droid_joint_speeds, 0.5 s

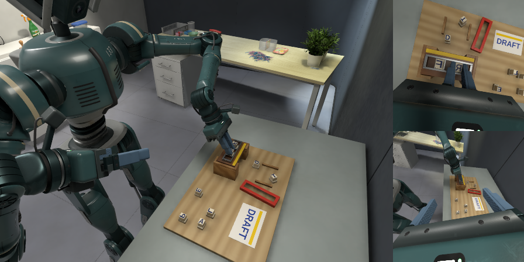R joints 29 38 13 120 -73 98 -51, 383 -205 343, 18 88 -44, 93 -1 37, 110. L joints 84 43 -102 116 -132 71 82, 490 150 104, 50 -1 -86, -1 -100 1, 15. Torso joints 488. Base. Camera 691 -448 675, -38 69 -61, 89 46 -4

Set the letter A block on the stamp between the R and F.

[0.00, 0.00, 0.00, 0.00, 0.00, 0.00, 0.00, 0.00, 0.00, 0.00, 0.00, 0.00, -0.01, 0.00, 0.00, 0.75, 0.000, 0.000, 0.000, 0.000]
